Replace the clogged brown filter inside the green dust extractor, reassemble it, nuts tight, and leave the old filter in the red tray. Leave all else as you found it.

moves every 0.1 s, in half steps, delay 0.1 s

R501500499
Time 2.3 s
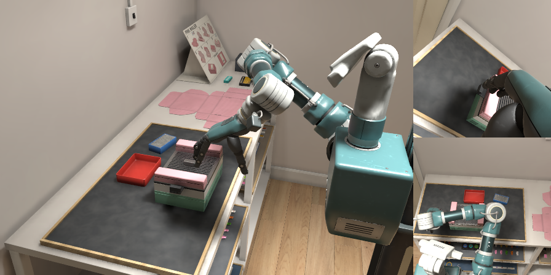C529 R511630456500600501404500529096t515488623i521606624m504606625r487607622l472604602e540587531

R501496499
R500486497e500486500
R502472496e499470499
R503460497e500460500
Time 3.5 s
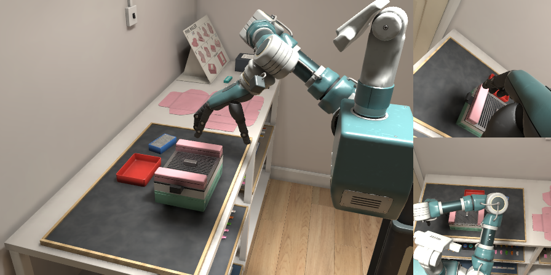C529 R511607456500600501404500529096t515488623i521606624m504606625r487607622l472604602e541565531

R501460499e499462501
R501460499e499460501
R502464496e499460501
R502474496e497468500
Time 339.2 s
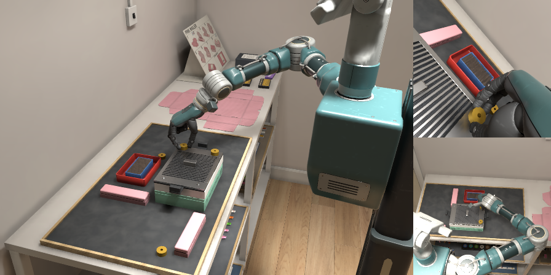C529 R485657530501600500401501512017t514530625i524562625m505562625r489543556l478542551e577594571

R500498497501602501500e423500477
R500498497503614500500
R500498497503618500500
R500498497503600500500
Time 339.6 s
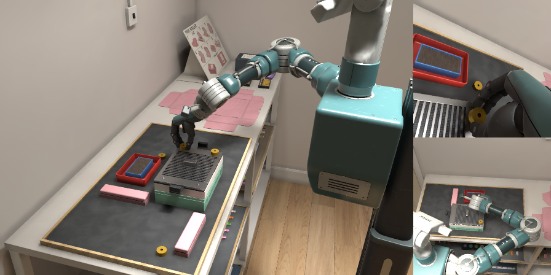C529 R485658530500600499429501571017t514530625i524562625m505562625r489543556l478542551e564595567

R500498497503564500500
Rt502510498i499496499m500496498
R500496497501494499500t501500500i500500501m500499500
R499494499501456499500t500499500i500501500m500501500e532484516
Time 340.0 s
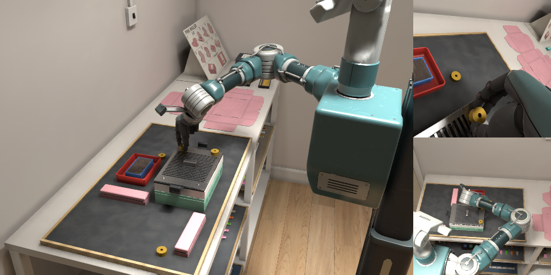C529 R485658530499600500471500596018t513530625i524563626m505563625r489543556l478542551e553597561

R499492499501416499500t500499500i500501500m500501500
R501492499501392499500t500499499i500502499m500502499e595484542
R501496499501384499500t500498500i500503500m500502500e598490537
R500496500500392500500t500493499i500508500m500508500r500498503l500499503
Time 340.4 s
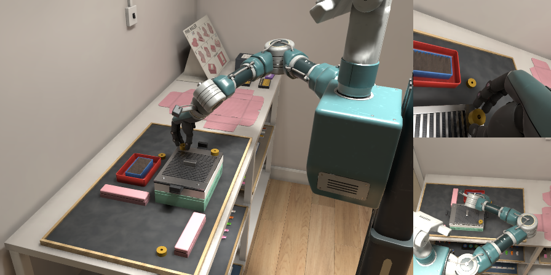C529 R485657530500600500427500568022t514527625i524564626m505564625r489543556l478542551e565594567

R499498499500406500500t501490499i500509500m501509500r500499503e565490516
R499500499500416500500t501493500r501498507l501498506
R499498496500420500500t501498500i500504500l501499503
R502498496500426500500r500500504l500500503
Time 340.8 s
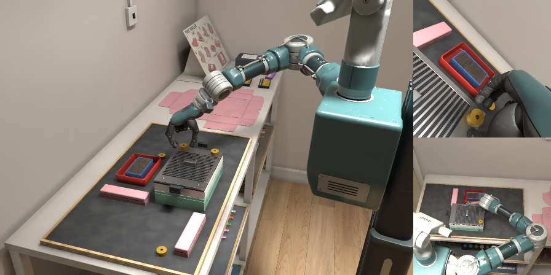C529 R484656530500600501400500501040t515518624i524573625m506573625r490541560l478540554e578593571

R502500496500430500500r500500502l500500502
R502500496499430499500r500500502
R502498496499424499500
R503500494500418500500l501500501
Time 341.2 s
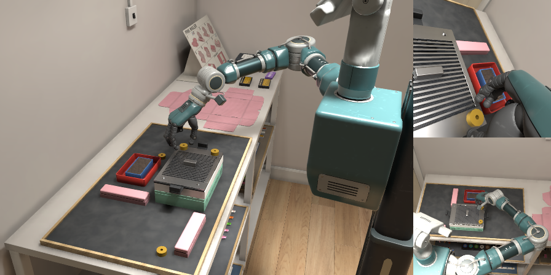C529 R484656530500600501414501450040t515519624i524574625m506574625r490541565l478540558e579594571

R504500496499414501500
R503500497500400500500
R503502497500386500500t500503500i500496500m500497500l500499501e413562466
R503502497500380500500t500505500i500495500m500496500
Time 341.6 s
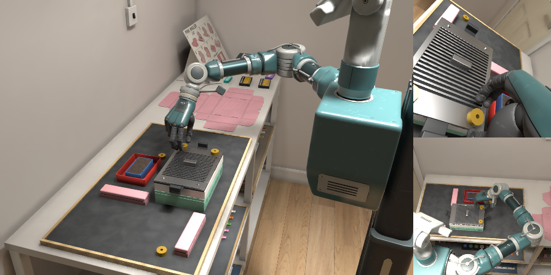C529 R485656530500600501463501407040t515519624i524574625m506574625r490541565l479540559e569600569

R503506500500380497500i500494500m500496500
R501502499501380499500t500504500i500494500m500496500
R501504499501392499500t500504500i500494500m500496500e419488447
R501500499503436500500i500494500m500496500
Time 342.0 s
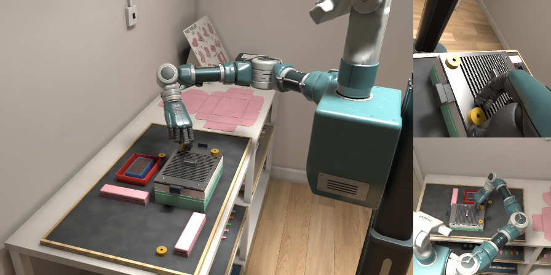C529 R485658529499600499558499419029t515524624i524567626m506569625r490541566l478539559e545606556

R501498499504478499500t500504500i500494500m500496500
Rt500504500i500499499m500496500
Rt500499500m500496500
Ri499501500m500496500
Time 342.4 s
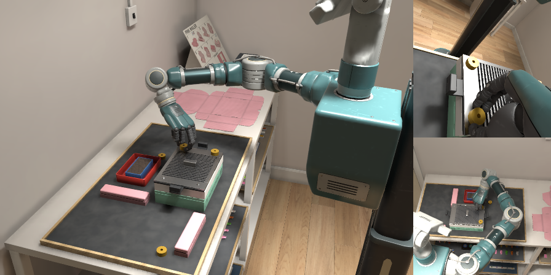C529 R485658530500600500572500431021t515527624i524563625m506564625r490541566l478539559e543605554

Rt501502500i499499500m500501500
R501498499501530501500t501509498i499496499m500498498r500500499l500501499
R500498497501580501500t501512497i499495498m500497498r500500497l501500497
R503498497500610503500i499494498m500496498l501501497e582512552
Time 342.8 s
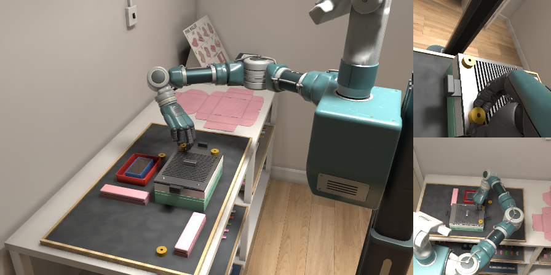C529 R485658530500600501559501419020t515528624i524563625m506563625r490541565l478539559e544605555

R502498496499618501500t501511497m500495498r500500497
R500496494499620501500t502512497i499493498m500494498r500500497l501501498e596498547
R500496494500620503500t503514496i499492498l500500498
R500496494500610503500t503516496i499492498m499493498r500500497l500500498e587482531
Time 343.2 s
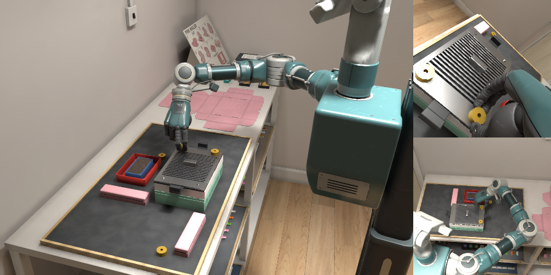C529 R485658530500600501464501407019t514529624i524562625m507562624r490541561l479540555e569606568

R500496494500594503500l500500498e563470520
R497496494500584503500r500501497l500501498
R499496496500580503500t503517495l500501498
R497494497500578503500
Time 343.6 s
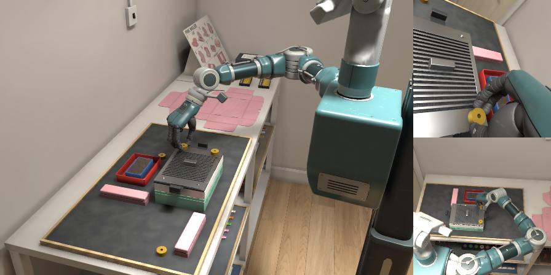C529 R485657530500600500414500449018t514528624i524562625m506561625r490541558l479541553e580601571

R497496497501576501500r499501498l500501498e507484502
R499496499501576501500
R499496499501580501500
R499496499501584501500e466498493
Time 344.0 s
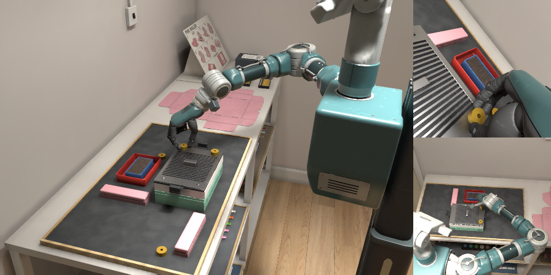C529 R485658530500600500400500496018t514529624i524562625m506562625r490542556l478542551e581599572

R500496497501596501500
R502498496503610500500
R500498497503618500500e402514466
R499498496503620500500
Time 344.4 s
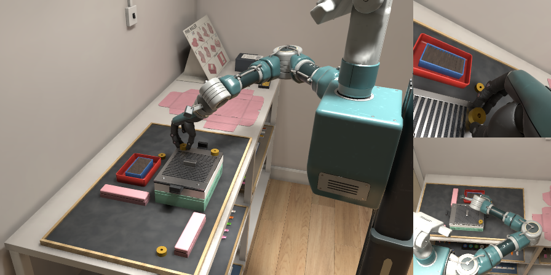C529 R485658530500600499432501574018t514529624i524562625m506562625r490542556l478542551e564601567

R499498496503594500500e419512461
R500498497503556500500t504515496m500494498r500501500e448494472
R500496497503518500500t502506499i499497499m500497499
R500496497501488499500t500499500i500501500m500499500r500499500
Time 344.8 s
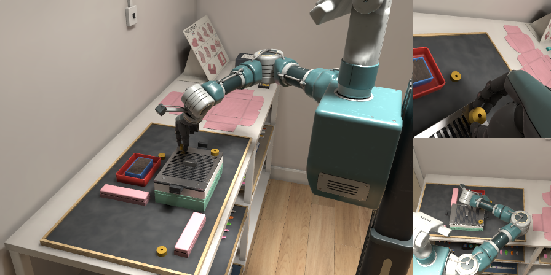C529 R485658530499600500473500596018t513529624i524562625m506563625r490543556l478542551e553601561

R500494497501446499500t500499500m500501500r500499500
R500492497501406499500t500498500i500502500m500502500e577484538
R501492499501388499500t500498500i500502500m500502500e598482542
R501496499501386499500t500497500i500504500m500503500e597488535
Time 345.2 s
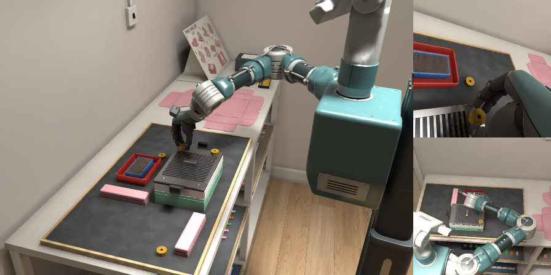C529 R485657530500600500423500564023t514526624i524564625m505565625r490542556l478542551e566598568

R499498499500394500500t501492500i500510500m500509500r500500503l500499503e581488525
R499498499500408500500t501494500r500499503
R499498499500418500500m501506500r500499507l501498506
R500500497500422500500l500499503
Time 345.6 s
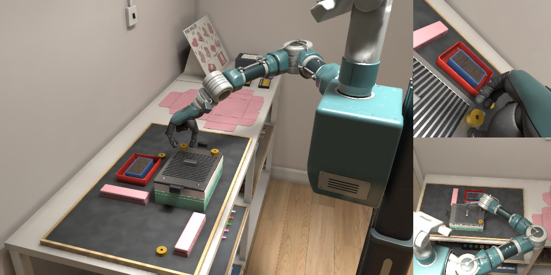C529 R484656530501600501400501506038t514520624i524573625m505573625r490541559l478541553e578596571

R500500497500426500500
R502500496500428500500r500500502l500500502
R502498493500426500500r500500502
R503498494500422500500r500500502e479528495
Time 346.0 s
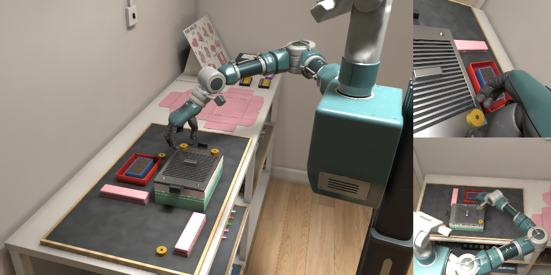C529 R484656529500600501416501446040t515519624i524574625m506574625r490540564l478539557e579597571

R504500496499420499500r500500502l501500502e466552491
R503502497499414499500
R503502497500398500500
R501500499500386500500t500504500i500496500m500495500
